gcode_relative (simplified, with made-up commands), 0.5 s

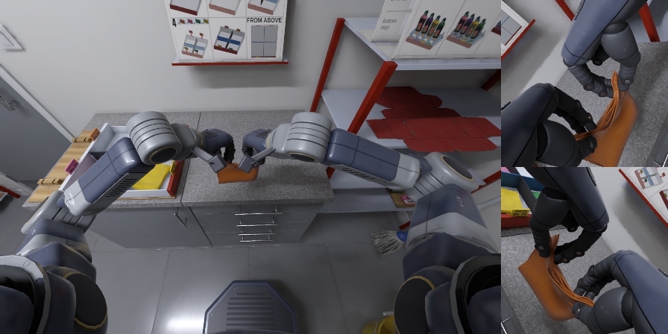R 442 -11 236, 10 6 -99, 84 53 12, 2, tips 16 40 123, 23 57 125, 6 56 124, -10 43 56, -22 42 51. L 442 71 237, 10 -7 -99, -84 52 -12, 2, tips 16 -38 124, 24 -55 125, 7 -55 125, -11 -43 56, -22 -42 51. Base. Head 0 52. Camera 108 -2 641, 61 0 -79, 0 -100 0

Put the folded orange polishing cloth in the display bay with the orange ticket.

T1 G91 G1 X0.1 Y-0.2 Z0.0 A0.0 B0.0 C0.0 S0.0
T2 G91 G1 X0.1 Y-0.2 Z0.0 A0.0 B0.0 C0.0 S0.0
M100 (base) 25.9 117.8 0.1
